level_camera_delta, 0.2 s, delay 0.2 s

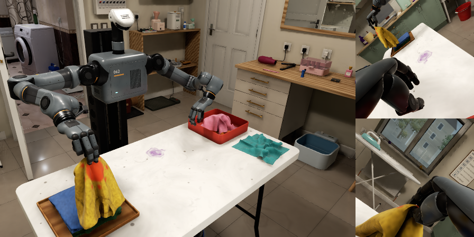R -243 466 675, 32 88 -34, 61 -47 -64, 0, tips 17 44 121, 24 58 125, 6 56 124, -14 43 56. L 120 622 1273, -6 100 -7, 66 9 74, 29, tips 17 -24 124, 26 -70 125, 6 -70 125, -13 -40 67. Base. Camera 735, 2 43 90, 100 -4 0

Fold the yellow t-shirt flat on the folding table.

R500491500501500502501t503518492i499487495m500490495r500500500 L500500500500500500501t500500500i500500500m500500500r500500500
